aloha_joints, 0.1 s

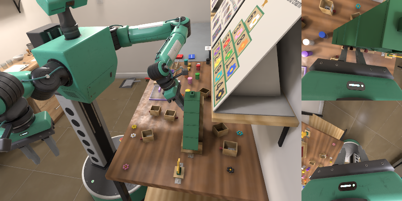R joints 37 116 -23 127 -64 90 -116, 332 -483 317, 0 0 -100, -65 -76 0, 41. L joints 93 20 -100 111 61 -87 105, 567 16 146, 48 8 -87, 18 -98 1, 26. Torso joints 610. Base. Camera 781 -629 697, -41 69 -59, 90 41 -14
[1.628, 0.346, -1.740, 1.945, 1.062, -1.520, 1.834, 0.24, 0.643, 2.029, -0.401, 2.214, -1.111, 1.573, -2.026, 0.37, 0.610, 0.000, 0.000, 0.000]

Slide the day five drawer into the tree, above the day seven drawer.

[1.628, 0.337, -1.740, 1.962, 1.063, -1.541, 1.852, 0.24, 0.644, 2.030, -0.403, 2.214, -1.111, 1.573, -2.027, 0.37, 0.610, 0.000, 0.000, 0.000]
